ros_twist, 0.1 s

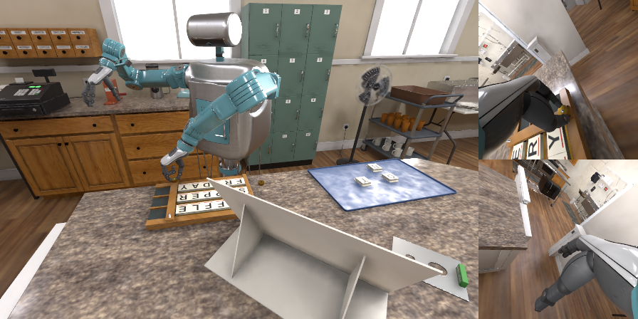R 421 -342 315, 0 0 -100, 100 0 0, 96, tips 15 -12 123, 21 106 124, 4 106 125. L 409 32 55, 0 1 -100, -85 53 1, 8, tips 15 -30 124, 15 -64 125, 7 -44 65. Base. Camera 864 675 542, -72 -51 -48, -57 82 -1

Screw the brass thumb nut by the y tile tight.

right_twist: {linear: {x: 0.000, y: 0.000, z: 0.000}, angular: {x: 0.00, y: 0.00, z: 0.00}}
right_gripper: {position: 0.096}
right_thumb: {thumb_x: 0.000, thumb_y: 0.000, thumb_z: 0.000}
right_index: {index_x: 0.000, index_y: 0.000, index_z: 0.000}
right_middle: {middle_x: 0.000, middle_y: 0.000, middle_z: 0.000}
left_twist: {linear: {x: 0.000, y: 0.001, z: -0.009}, angular: {x: 0.02, y: 0.01, z: -1.82}}
left_gripper: {position: 0.000}
left_thumb: {thumb_x: 0.000, thumb_y: -0.010, thumb_z: -0.001}
left_index: {index_x: 0.000, index_y: 0.000, index_z: 0.000}
left_middle: {middle_x: 0.000, middle_y: -0.010, middle_z: 0.000}
cmd_vel: {linear: {x: 0.000, y: 0.000}, angular: {z: 0.00}}
